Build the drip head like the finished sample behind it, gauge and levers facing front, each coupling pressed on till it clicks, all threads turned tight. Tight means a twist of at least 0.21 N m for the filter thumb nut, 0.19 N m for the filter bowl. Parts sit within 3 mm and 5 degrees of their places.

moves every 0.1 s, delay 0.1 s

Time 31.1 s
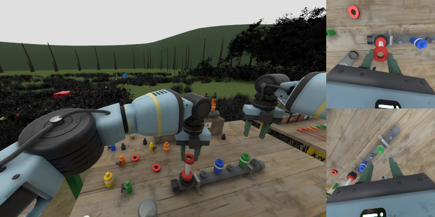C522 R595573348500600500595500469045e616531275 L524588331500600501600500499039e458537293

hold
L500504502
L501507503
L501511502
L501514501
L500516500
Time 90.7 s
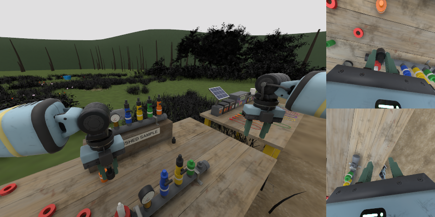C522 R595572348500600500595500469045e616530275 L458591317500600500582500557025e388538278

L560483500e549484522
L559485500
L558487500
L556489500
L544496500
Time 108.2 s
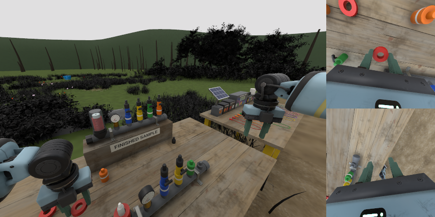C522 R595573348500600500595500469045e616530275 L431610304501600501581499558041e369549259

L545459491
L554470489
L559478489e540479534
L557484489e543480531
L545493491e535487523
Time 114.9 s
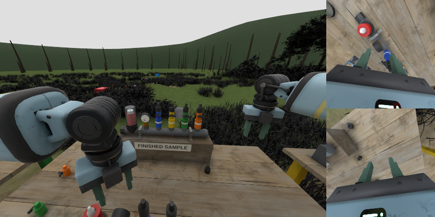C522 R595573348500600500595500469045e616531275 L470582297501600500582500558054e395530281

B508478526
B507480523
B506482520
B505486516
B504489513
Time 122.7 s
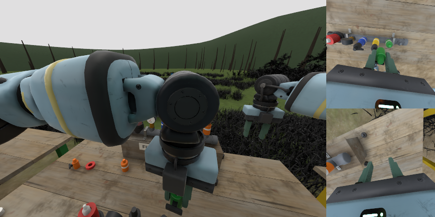C522 R595573348500600500595500469045e616531275 L510570286500600500595501470025e434518288

L512548493500495499500
L502544499499498499500
L500531500
L500516500
hold
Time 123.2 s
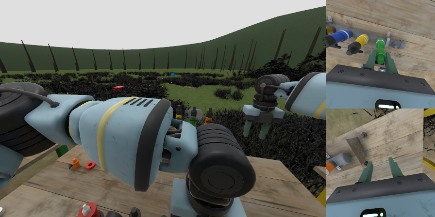C522 R595573348500600500595500469045e616531275 L519589281500600500598500481025e443525291

hold
hold
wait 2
L499505501
L498511502500501500500
L498514502
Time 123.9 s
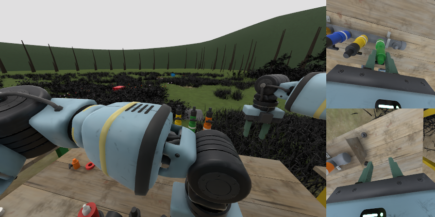C522 R595573348500600500595500469045e616531275 L518591281500600500598500481025e443526292

L500514501
L500514500
L500514500
L500513501e501503501
L499517501
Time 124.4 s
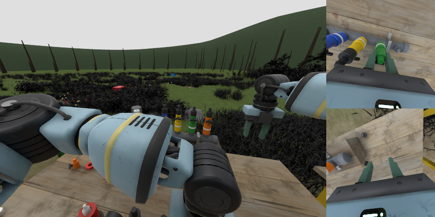C522 R595573348500600500595500469045e616531275 L518598282500600500598500480025e443530293

L499518501
hold
hold
hold
L499508501
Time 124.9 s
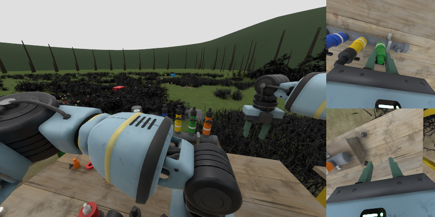C522 R595573348500600500595500469045e616531276 L518598282500600501598500480025e443529293

L499499501
L499497501
hold
hold
hold
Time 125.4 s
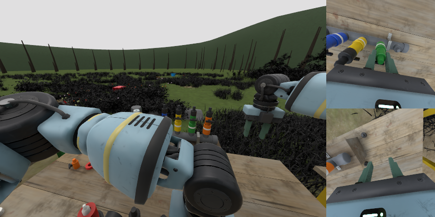C522 R595573348500600500595500469045e616530275 L518597281500600500598500480025e443529293

L499497501500500500513
hold
L500499500
hold
L500498500
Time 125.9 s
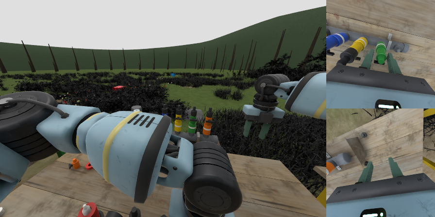C522 R595573348500600500595500469045e616530275 L518597282500600501598500480038e443528293

L500489500
L499479502
L494468510
L488462521e483484494
L479475535500498500500e477493497
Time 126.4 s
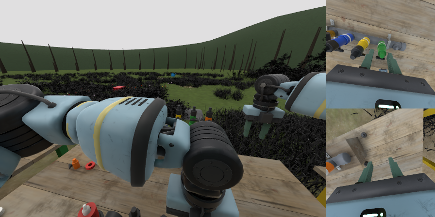C522 R595573348500600500595500469045e616531275 L516586285500600500598500480038e440525291

L473494546e473505501
L469508550499498500500e473512503
L468513550500498500518
L467515548500497500500
L465515546
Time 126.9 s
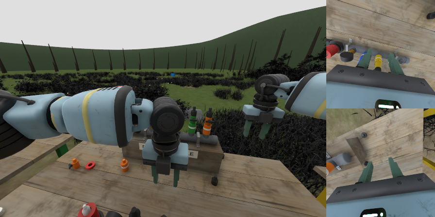C522 R595573348500600500595500469045e616530275 L500586309500600500599500484054e426527291

L462515545501498500500
L461515544501497500500e478512498
L459515542e482510498
L458515540501498500500e483511498
L456515538501498500500
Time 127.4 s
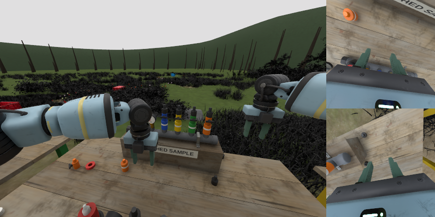C522 R595573348500600500595500469045e616530275 L478594333500600500599500488056e415535291

L455514536501498500500
L456516534500497501500
L459517531
L470518523501499500500e496510501
L481516514501499500500e497507500
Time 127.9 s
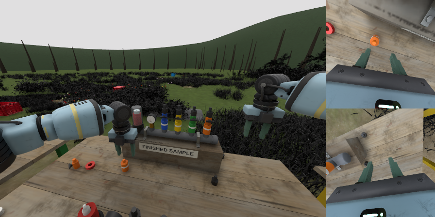C522 R595573348500600500595500469045e616530275 L455603351500600500600500492056e408543290

L492509506e499504500
L498503502
hold
hold
hold
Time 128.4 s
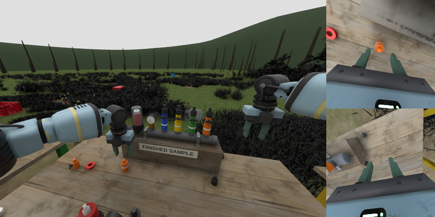C522 R595573348500600500595500469045e616531275 L451606353500600500600500492056e407545291

L499508499
L498518498
L497528498
L499531499500500499500
L500528500
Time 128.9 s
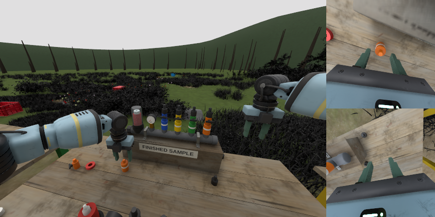C522 R595573348500600500595500469045e616531275 L450615353500600500600500492056e406549291

L500522500e501508501
L500512500
L501503500
hold
L500500500
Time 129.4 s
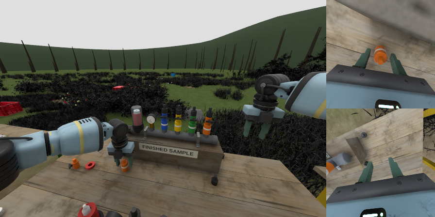C522 R595573348500600500595500469045e616530275 L451623353500600500600500492056e406553291

L500500500500500500460
L500500500500500500460
L500500500500500500460
L500500500500500500462
hold
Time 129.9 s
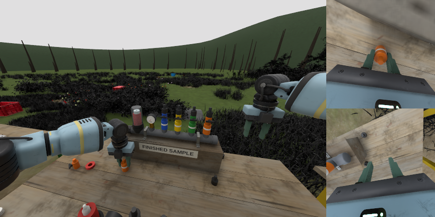C522 R595573348500600500595500469045e616530275 L451623353500600500600500492032e406553291

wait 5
L502490499
L508479498
L525473494
L543474490
L554479488e532487510
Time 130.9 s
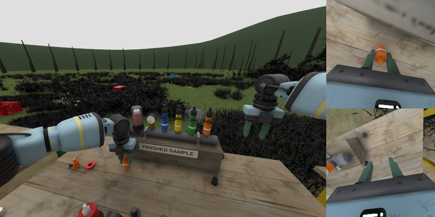C522 R595573348500600500595500469045e616530275 L456615351501600501600499492032e408550291

L558485486e537488510
L559489483e537491508
L558490480499500500500e538493506
L556488475
L554488471
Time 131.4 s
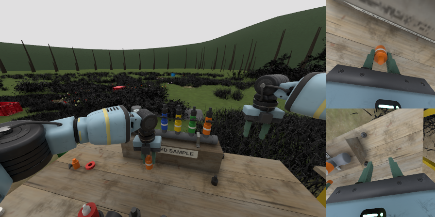C522 R595573348500600500595500469045e616531275 L487607343500600500600500492032e427544296

L550489465
L546489461
L542489456e525487497
L538489452
L534489449
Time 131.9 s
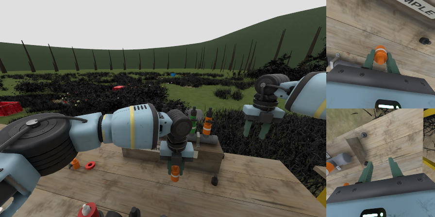C522 R595573348500600500595500469045e616530275 L514601324500600500600500493032e442539295

L529490446
L524490444500499500500e519486494
L521491443e520486493
L519497443e521490493
L517505447e522494493
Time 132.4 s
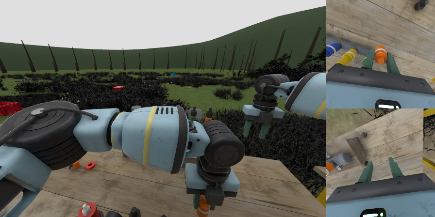C522 R595573348500600500595500469045e616531275 L530595295501600501600499493032e453532293

L511512464e518501496
L506517481
L502513493499500500500
hold
hold
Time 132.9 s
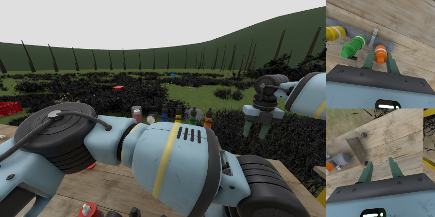C522 R595573348500600500595500469045e616531275 L535601278501600500600499493032e460533291

hold
hold
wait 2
L500506501
L500512501
L500514501
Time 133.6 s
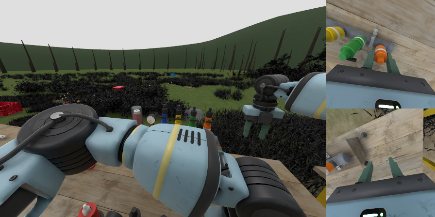C522 R595573348500600500595500469045e616531275 L535603278501600500600499493032e460534291

L500513500
L500513500
L500514500
L500514500
L500519500
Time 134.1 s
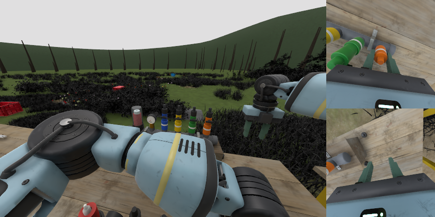C522 R595573348500600500595500469045e617531276 L536608279501600500600499493032e461537292

L500519501
hold
hold
L500509501
L500500501e500496499
L500498500
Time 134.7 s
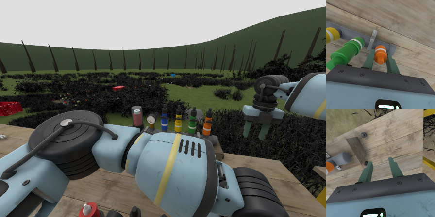C522 R595573348500600500595500469045e616531276 L536608278501600501600499493032e461537292

hold
hold
hold
L500498501500500501513
hold
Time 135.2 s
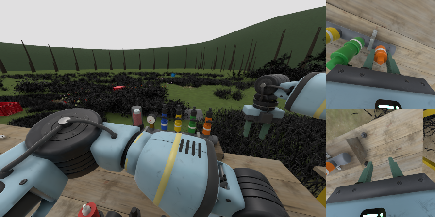C522 R595573348500600500595500469045e616531275 L535608278501600501600499493032e461536292

L500498500
L500500499499500500500
L500498500
L499488500
L499475500
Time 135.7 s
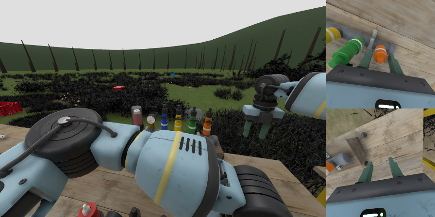C522 R595573348500600500595500469045e616531275 L535606278500600500600500493045e461536292

L499459500
L496448503500501500500
L482453514500502500500e478477497
L467466527500503500500
L456486536500504500500
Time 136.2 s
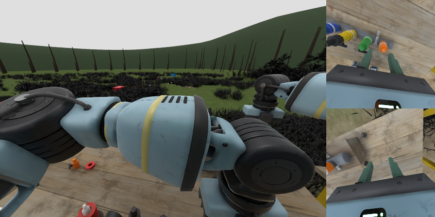C522 R595573348500600500595500469045e616530275 L530583283501600500600499491045e455526290

L452503539500505500520
L451513540500505501500
L451515539500504501500e453512502
L450516538500504500500
L450516537500505500500
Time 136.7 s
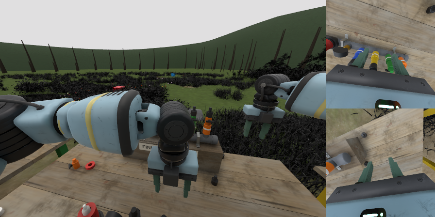C522 R595573348500600500595500469045e616531275 L503586303500600500599500483065e429530293

L449517537500505501500
L449516536501504500500e462512492
L448516534501504500500
L447516534500505500500
L447516533500505500500
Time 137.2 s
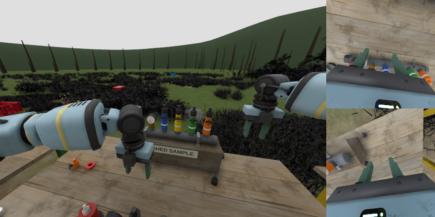C522 R595573348500600500595500469045e616531275 L475596322500600500597500474065e407538289

L447516532501504500500e474511489
L446516531501504501500e478508489
L445516530500505501500
L445516529500505500500
L445516528501505500500
